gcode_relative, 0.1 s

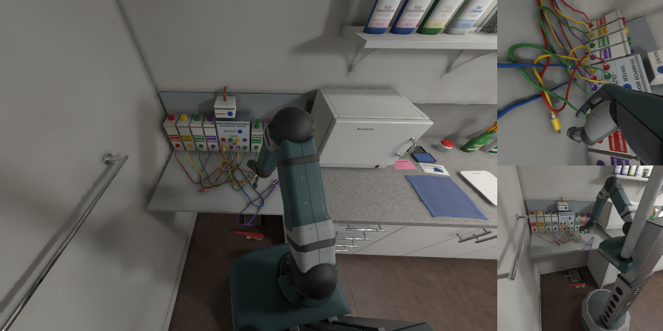R 607 10 915, 31 -39 -87, 82 57 3, 12, tips 15 27 124, 15 66 126, 7 44 74. Base. Head -10 49. Camera 17 160 1661, 64 -11 -76, -17 -99 0

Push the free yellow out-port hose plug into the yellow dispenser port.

G91 G1 X0.1 Y0.0 Z-6.7 A0.1 B0.1 C-0.2 S12.5
